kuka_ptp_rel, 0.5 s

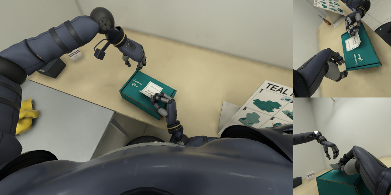R joints -5 43 -71 116 -110 -66 167, 332 -65 122, 72 69 -13, 57 -47 67, 0, tips 15 39 124, 21 51 126, 4 50 124, -13 47 122, -28 49 110. L joints 73 27 -78 96 91 -70 -49, 488 8 162, 17 8 -98, 34 93 14, 26, tips 15 -26 124, 21 -67 125, 4 -67 125, -12 -68 122, -27 -70 109. Torso joints 726. Base. Head -7 65. Camera 110 -7 615, 42 -5 -91, -12 -99 0

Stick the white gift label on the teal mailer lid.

L: PTP_REL {A1 -1.36, A2 -3.50, A3 -1.91, A4 2.93, A5 -4.55, A6 2.14, A7 6.58}
L: GRIP(26.1)
